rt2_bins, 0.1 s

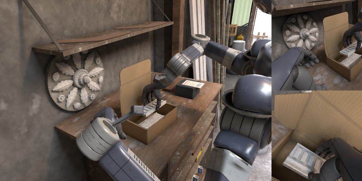R 461 4 117, 1 8 -100, 99 -16 -1, 45, tips 14 17 124, 21 77 126, 4 77 126, -12 77 122, -27 74 109. L 436 274 179, 6 -57 -82, -81 45 -38, 56, tips 15 -11 125, 21 -82 125, 4 -82 125, -13 -83 122, -27 -85 109. Base. Camera 84 678 559, 51 -75 -42, -84 -54 -6

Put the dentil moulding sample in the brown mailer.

0 128 128 128 128 128 128 174 128 128 128 128 128 128 128 128 128 128 128 128 128 128 128 128 128 128 128 128 128 106 128 128 128 128 128 128 128 128 128 128 128 128 128 128 128 128 128 128
